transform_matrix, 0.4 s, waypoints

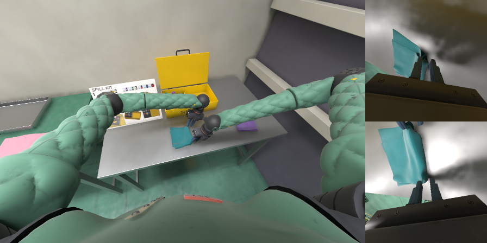R 527 -127 44, 6 40 -92, 16 -91 -38, 20. L 651 -106 44, -17 36 -92, 11 -92 -38, 20. Base. Head -5 52. Camera 141 -9 753, 61 -5 -79, -9 -100 0
right matrix: 0.985 0.162 0.060 0.527 0.125 -0.909 0.397 -0.127 0.119 -0.384 -0.916 0.044; gripper: 0.020
left matrix: 0.979 0.108 -0.172 0.651 0.165 -0.918 0.362 -0.106 -0.119 -0.383 -0.916 0.044; gripper: 0.020
base: 0.000 0.000 0.000
head: -0.090 0.905

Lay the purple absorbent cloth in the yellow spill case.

right matrix: 0.996 0.082 0.045 0.548 0.065 -0.955 0.288 -0.197 0.066 -0.284 -0.956 0.100; gripper: 0.031
left matrix: 0.984 0.131 -0.118 0.642 0.158 -0.952 0.261 -0.092 -0.078 -0.275 -0.958 0.107; gripper: 0.031
base: 0.000 0.000 0.001
